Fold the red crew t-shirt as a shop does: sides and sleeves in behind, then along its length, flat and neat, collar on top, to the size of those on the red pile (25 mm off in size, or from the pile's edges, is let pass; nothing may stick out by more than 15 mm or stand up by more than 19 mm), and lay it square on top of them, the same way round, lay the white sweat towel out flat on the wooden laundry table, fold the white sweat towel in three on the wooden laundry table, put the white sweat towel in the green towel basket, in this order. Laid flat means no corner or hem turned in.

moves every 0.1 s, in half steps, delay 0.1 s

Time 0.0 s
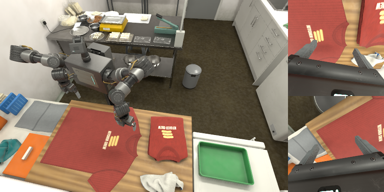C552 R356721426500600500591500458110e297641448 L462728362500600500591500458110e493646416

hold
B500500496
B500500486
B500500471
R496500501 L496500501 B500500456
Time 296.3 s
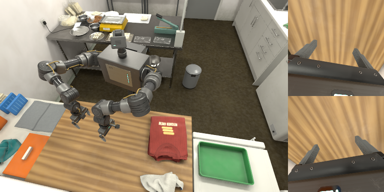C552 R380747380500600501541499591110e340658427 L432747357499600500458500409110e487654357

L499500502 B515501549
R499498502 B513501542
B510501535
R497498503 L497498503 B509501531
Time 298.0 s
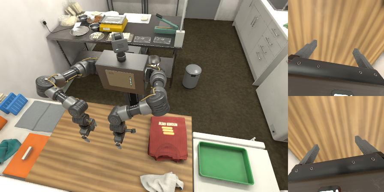C552 R399747359500600500522500597110e352658393 L454747346499600500476500403110e511654357

L513506481497518497500
L518508475497524497497
L520510469495528496493
L524512464494532498500
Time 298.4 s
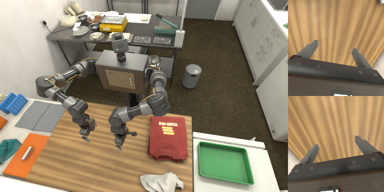C552 R399747359500600500522500597110e352658393 L457748342501600498465499406104e512654357

L527512461492536497496
L528514457493538495500
L528514457493540495495
L528514457493540495500
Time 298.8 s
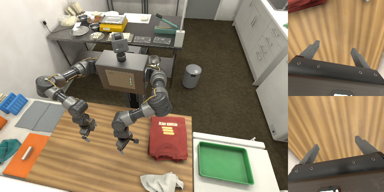C552 R399747359500600500522500597110e352658393 L462751334502600494443496418096e514655356

L528512457493540495496
L528512457493540495500
L528514457493538495496e521514495
L528514457492538497500e524518494
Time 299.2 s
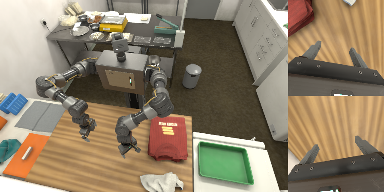C552 R399747359500600500522500597110e352658393 L468753326503599489423495437087e516656356

L528514457492540497496e524518494
L529512455493540495500e525520494
L528514457493540495496e525520494
L528514457493540495500e525516496
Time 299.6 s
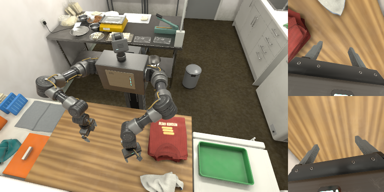C552 R399747359500600500522500597110e352658393 L473756317502599484408495460079e520660355

L528512457493540495495e525518496
L528514457493540495500e530528494
L528514459492538497497e532530494
L527512461492536497500e527522497
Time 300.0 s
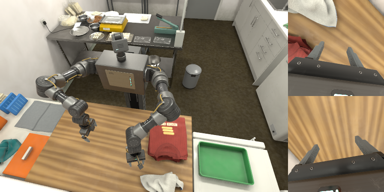C552 R399747359500600500522500597110e352658393 L479759309500598479401497487070e525664353

L523510466495532496500
L518506473495526496500
L514506478496522499497
L512506483496516499500e513512498
